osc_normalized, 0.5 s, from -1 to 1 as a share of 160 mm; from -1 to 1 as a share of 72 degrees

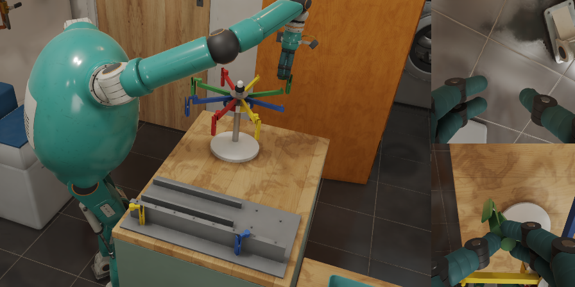R 556 -325 1172, -9 -5 -99, -67 -73 10, 1, tips 0 -9 144, 12 6 145, -12 13 146. L 66 331 372, -7 -6 -100, -36 -93 9, 30, tips 0 24 146, 12 -23 147, -12 -23 147. Base. Camera -249 -1404 1829, 38 72 -58, 90 -44 5

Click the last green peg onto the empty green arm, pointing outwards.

[0.000, 0.000, -0.176, -0.003, -0.001, -0.005, 1.00, 0.000, 0.000, 0.000, 0.000, 0.000, 0.000, 0.000, 0.000, 0.000, 0.000, 0.000, 0.000, 0.000, 0.000, 0.000, 0.52, 0.000, 0.000, 0.000, 0.000, 0.000, 0.000, 0.000, 0.000, 0.000, 0.000, 0.000, 0.000]
